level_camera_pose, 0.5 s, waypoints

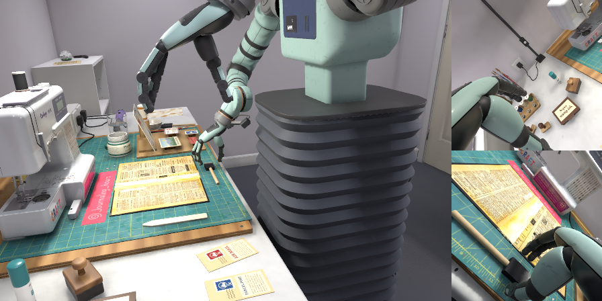R -64 385 959, 0 100 0, -97 0 -23, 46, tips 12 10 104, 18 68 105, 4 69 105. L -50 87 426, 0 100 0, 98 0 22, 81, tips 13 10 103, 18 -89 104, 3 -89 105. Base. Camera 416, -2 35 94, 100 4 0
R484596490500600500403500477046t500500500i500500500m500500500 L487522357500600500598500522081t500500500i500500500m500500500 B500500500

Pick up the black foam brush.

R484600490500600500403500477045t501502500i500499500m500499500
